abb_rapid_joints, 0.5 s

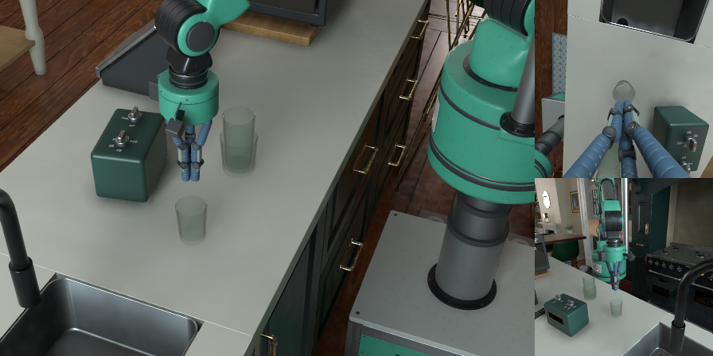R joints -54 31 14 79 0 55 91, 519 666 158, 1 2 -100, 59 81 2, 3. Torso joints 166. Camera 27 1616 1024, 26 -73 -63, -93 -36 3
MoveAbsJ [-54.1,31.1,13.7,79.2,-0.4,54.5,90.5], vmax, fine, tool0;
g_MoveTo 3.0;
Set_torso [165.7];

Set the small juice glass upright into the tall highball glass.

MoveAbsJ [-54.2,33.0,14.1,78.1,0.0,54.5,90.4], vmax, fine, tool0;
g_MoveTo 6.5;
